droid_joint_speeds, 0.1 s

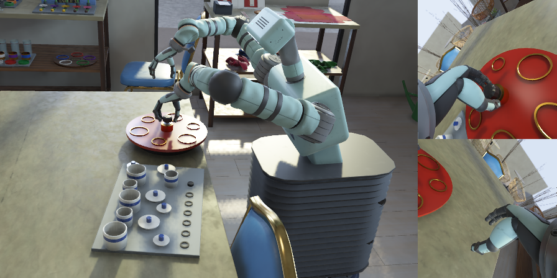R joints 127 106 -90 119 -113 73 -161, 558 -333 150, 0 0 -100, 100 9 0, 57, tips 13 4 105, 17 74 105, 3 74 105. L joints 135 39 -94 104 95 -75 104, 556 -72 90, -1 0 -100, -94 34 1, 38, tips 12 -14 104, 18 -64 105, 3 -65 105. Torso joints 66. Base. Camera 676 1303 765, -17 -86 -48, -99 16 7

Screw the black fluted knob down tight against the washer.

[0.00, -0.01, 0.00, 0.00, 0.00, 0.00, 0.00, 0.29, 0.000, 0.000, 0.000, 0.000, 0.000, 0.000, 0.000, 0.000, 0.000, 0.54, -0.64, -0.51, -0.51, 1.03, -0.84, 1.88, 0.52, 0.000, 0.000, 0.000, 0.000, 0.000, 0.000, 0.000, 0.000, 0.000, 0.000, 0.000, 0.000, 0.00]
